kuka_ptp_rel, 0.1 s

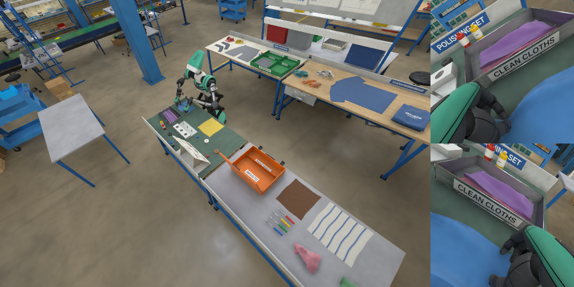R joints 38 45 -46 129 27 -80 61, 459 -92 16, 0 18 -98, 100 4 0, 23, tips 15 20 125, 15 73 126, 7 44 75, -10 40 66, -21 39 60. L joints 36 45 -43 127 28 -79 58, 467 102 14, -1 -17 -98, -100 4 1, 0, tips 16 -39 123, 17 -53 124, 6 -45 62, -10 -43 56, -22 -42 51. Torso joints 198. Base. Camera 1298 1946 1656, -35 -53 -78, -74 66 -12

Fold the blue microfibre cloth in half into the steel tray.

R: PTP_REL {A1 -0.25, A2 -0.17, A3 -0.26, A4 -0.41, A5 -0.43, A6 0.43, A7 -0.01}
R: GRIP(23.0)
L: PTP_REL {A1 0.05, A2 -0.07, A3 -0.01, A4 -0.15, A5 0.04, A6 0.03, A7 -0.06}
